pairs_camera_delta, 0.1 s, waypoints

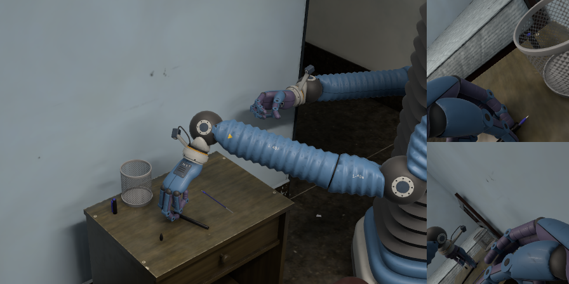R 167 -81 1953, -17 52 -83, -98 -12 13, 24, tips 15 22 145, 23 60 142, 6 61 142, -9 31 71. L -96 178 1713, -4 83 56, 60 -43 67, 7, tips 14 -28 144, 23 -50 142, 6 -49 142, -9 -32 66. Camera 1560, 2 -84 -54

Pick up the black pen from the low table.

R: position x=+0 y=+0 z=+0 rotation rx=+0.1 ry=+0.0 rz=+0.0 grip=+1 thumb thumb_x=+0 thumb_y=+0 thumb_z=+0 index index_x=+0 index_y=+0 index_z=+0 middle middle_x=+0 middle_y=+0 middle_z=+0 ring ring_x=+0 ring_y=+0 ring_z=+0 | L: position x=+1 y=+0 z=-1 rotation rx=+0.0 ry=+0.3 rz=+0.6 grip=-7 thumb thumb_x=+0 thumb_y=-3 thumb_z=+0 index index_x=+0 index_y=+1 index_z=+0 middle middle_x=+0 middle_y=+1 middle_z=+0 ring ring_x=+0 ring_y=+0 ring_z=+0
